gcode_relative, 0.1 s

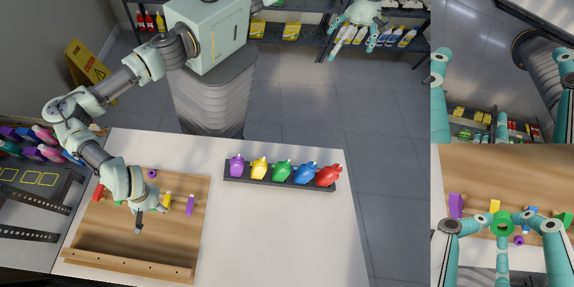R 312 -581 157, 0 0 -100, -96 -27 0, 29, tips 0 -22 145, 19 11 145, -19 11 145. L 452 199 415, 0 0 -100, 0 -100 0, 142, tips 0 82 147, 71 -41 147, -71 -41 147. Base. Camera 581 -548 879, -34 34 -88, 72 69 -1

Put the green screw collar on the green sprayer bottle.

T1 G91 G1 X16.2 Y23.3 Z4.5 A-0.4 B0.2 C8.4 S13.9
T1 M100 (index) -1.5 1.3 -0.8
